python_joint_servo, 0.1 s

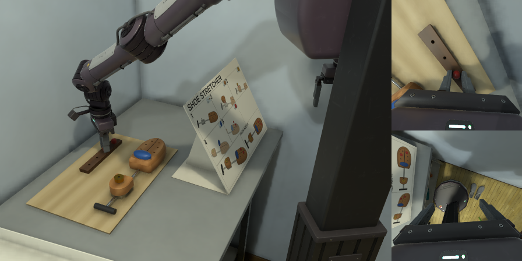R joints -32 -4 -4 129 -37 -99 48, 274 -153 220, 0 0 -100, -17 -99 1, 110. L joints 24 41 -8 22 -51 -34 -44, 391 572 33, 0 0 -100, 93 36 0, 23. Torso joints 945. Camera -671 420 734, 84 -12 -52, -13 -99 2
right.servo_j([-0.559, -0.072, -0.061, 2.253, -0.651, -1.731, 0.830])
right.gripper.move(0.110)
left.servo_j([0.425, 0.712, -0.142, 0.387, -0.894, -0.597, -0.775])
left.gripper.move(0.023)
torso.move(0.945)

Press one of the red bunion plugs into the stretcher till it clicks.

left.servo_j([0.430, 0.710, -0.143, 0.377, -0.888, -0.596, -0.784])
left.gripper.move(0.000)
